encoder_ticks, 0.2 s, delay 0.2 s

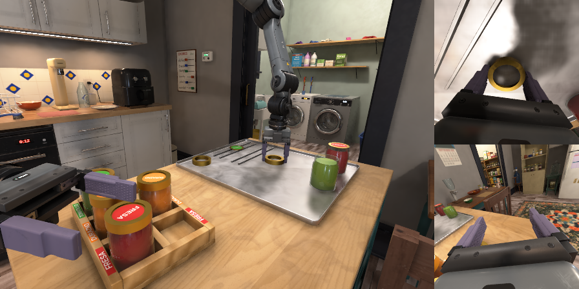R joints 23 29 -70 58 18 34 -135, 544 -106 172, 66 74 -10, 75 -66 0, 94. L joints 18 65 -80 75 -27 -10 47, 225 513 19, 0 0 -100, 69 73 0, 72. Torso joints 724. Base. Camera 809 -109 330, -81 50 -30, 52 86 1
2313,2379,1247,2711,2254,2430,513,94,2254,2793,1132,2903,1736,1933,2588,72,724,0,0,2048

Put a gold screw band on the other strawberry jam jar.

2314,2379,1247,2710,2254,2431,513,94,2272,2862,1179,2980,1669,1926,2704,59,724,0,0,2048
